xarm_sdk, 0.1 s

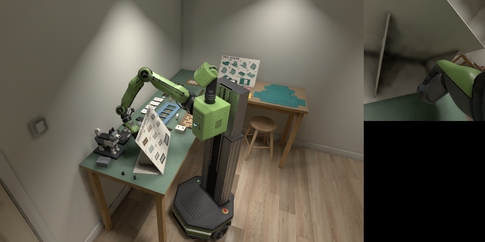R 415 -297 95, -4 6 -100, -23 97 7, 9, tips 15 30 124, 15 64 126, 6 44 67, -10 41 59. Base. Camera 829 864 1072, -46 -68 -57, -84 55 2
arm.set_servo_cartesian([415.0, -296.8, 95.2, 176.2, -1.6, -166.9])
arm.set_gripper_position(75)
arm.move_thumb(15.0, 30.4, 124.2)
arm.move_index(15.4, 64.0, 125.9)
arm.move_middle(6.0, 43.9, 67.4)
arm.move_ring(-10.1, 41.3, 59.4)
base.move(0.0, 0.0, 0.0)

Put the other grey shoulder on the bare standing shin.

arm.set_servo_cartesian([414.4, -297.8, 106.0, 176.5, -1.6, -166.9])
arm.set_gripper_position(0)
arm.move_thumb(15.2, 34.8, 123.0)
arm.move_index(15.4, 58.2, 124.3)
arm.move_middle(5.8, 43.9, 67.6)
arm.move_ring(-10.0, 41.1, 59.0)
